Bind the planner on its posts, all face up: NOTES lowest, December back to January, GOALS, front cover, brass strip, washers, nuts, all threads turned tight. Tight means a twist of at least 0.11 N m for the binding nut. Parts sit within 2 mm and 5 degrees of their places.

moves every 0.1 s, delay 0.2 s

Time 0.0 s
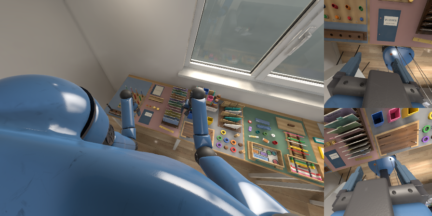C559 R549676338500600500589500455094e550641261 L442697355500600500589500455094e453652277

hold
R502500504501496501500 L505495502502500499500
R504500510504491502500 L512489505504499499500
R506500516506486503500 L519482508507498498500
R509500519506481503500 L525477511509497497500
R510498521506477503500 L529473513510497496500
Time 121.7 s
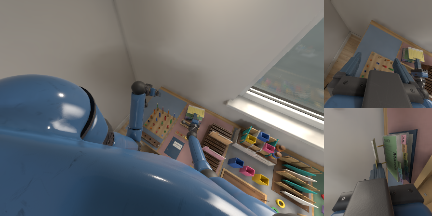C559 R574711355535525590491597477002e552650237 L485655371525582551594491467094e457652277

R500502500
R500505500
R500506500
R500507500
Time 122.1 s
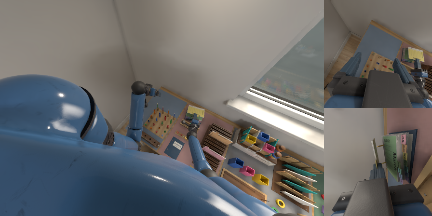C559 R574712355535525590491597477002e552650238 L485656371525582551594491467094e457652277

R501513500
R501516500500500500522
R500511500
hold
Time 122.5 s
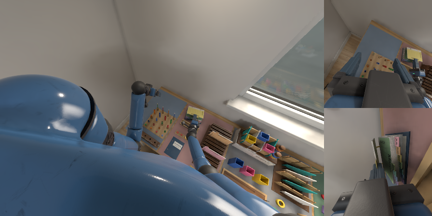C559 R574717356535524590491597477002e552649244 L485655371525582551594491467094e457652277

hold
hold
hold
R499500499
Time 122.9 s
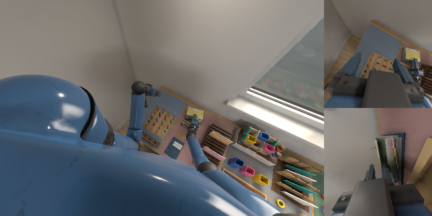C559 R574718356535524590491597477024e552648245 L485656371525582551594491467094e457652277

R498499496
R497497491
R494495483
R492493478500499499490
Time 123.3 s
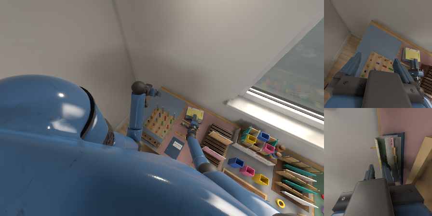C559 R573718353535525590491597477024e552649241 L485656371525582551594491467094e457652276

R493489478497493492500
R496483481493487484500
R499478482490481478500
R500475483489477473500
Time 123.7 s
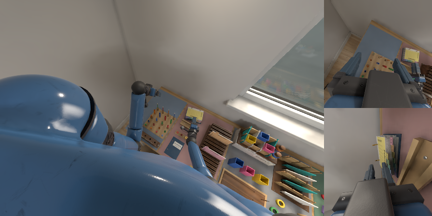C559 R571713345529526592505596471023e551652225 L485655371526582551594491467094e457652277

R503473483487475470500
R506471483486474469500
R509471483485472468500
R512472482485471469500
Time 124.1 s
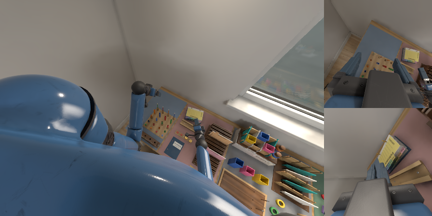C559 R572700336505540591562570465014e549653210 L485655371526582551594491467094e457652277

R517474480484471470500
R521476479483471470500
R525479479482470471500
R528482478481470473500
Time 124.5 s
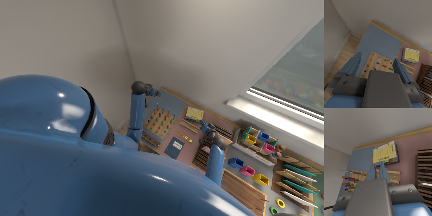C559 R579690328492561579594532485014e548653210 L485655371526582551594491467094e457652277

R531485476480469475500
R532489475479468476500
R532494475478468478500
R531497475477468481500
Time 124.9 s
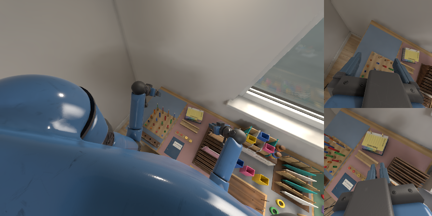C559 R592684316489585552596496527014e555653222 L485655371526582551594491467094e457652277

R528501476477469484500
R525504477477471487500
R521506481480476490500
R517507486484481493500
